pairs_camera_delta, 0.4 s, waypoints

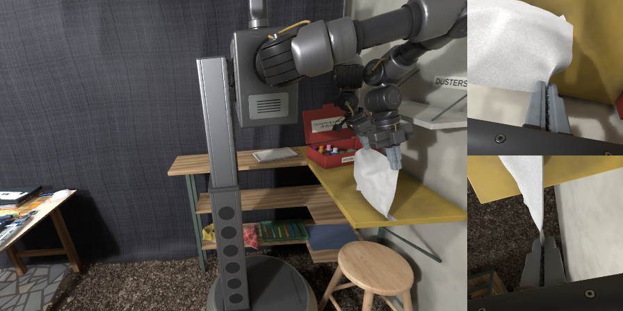R 503 31 746, 29 95 15, 96 -28 -6, 2. L 519 -38 939, 49 81 32, 0 -36 93, 2. Base. Camera 548, -8 -93 -36

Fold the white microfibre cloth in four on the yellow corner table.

R: position x=-23 y=+31 z=+12 rotation rx=-0.2 ry=-0.2 rz=+0.6 grip=-1 | L: position x=-23 y=+30 z=+12 rotation rx=+0.0 ry=-1.0 rz=+3.3 grip=-1 | base forward=+0 left=+0 turn_left=+0.0
